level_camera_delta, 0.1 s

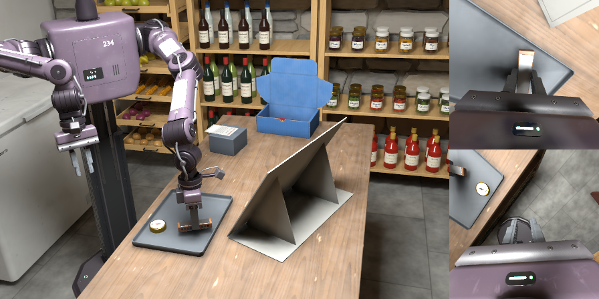R -440 641 1203, 8 99 -15, -89 0 -46, 25. L -134 818 1169, 2 100 -8, 15 -8 -99, 26. Base. Camera 1694, -3 45 89, 100 6 0

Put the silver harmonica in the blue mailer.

R500500500 L506441508500502499492 B500500500
